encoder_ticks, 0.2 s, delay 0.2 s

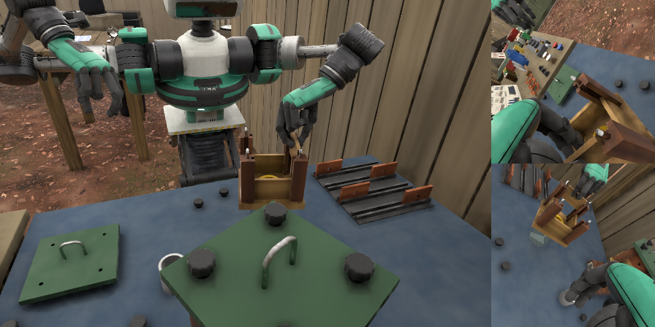R joints 132 89 -89 121 115 -80 -22, 405 -281 294, 13 -7 -99, 54 84 1, 44, tips 15 17 125, 23 76 126, 7 76 125, -10 40 66, -22 39 60. L joints 112 44 -89 83 130 -75 -71, 546 101 230, 18 -10 -98, 27 96 -5, 3, tips 15 -36 124, 23 -54 126, 6 -55 125, -10 -43 56, -22 -42 51. Torso joints 197. Base. Camera 1057 -170 513, -82 26 -51, 30 95 0
3553,3065,1036,3429,3359,1142,1792,44,15,17,125,23,76,126,7,76,125,-10,40,66,-22,39,60,3322,2546,1040,2994,3523,1198,1241,3,15,-36,124,23,-54,126,6,-55,125,-10,-43,56,-22,-42,51,197,0,0,2048

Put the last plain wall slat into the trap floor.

3553,3065,1036,3429,3358,1143,1792,44,15,17,125,23,76,126,7,76,125,-10,40,66,-21,39,59,3261,2559,1030,3023,3488,1248,1219,0,16,-49,121,22,-47,123,5,-50,123,-11,-42,56,-22,-41,52,198,0,0,2048
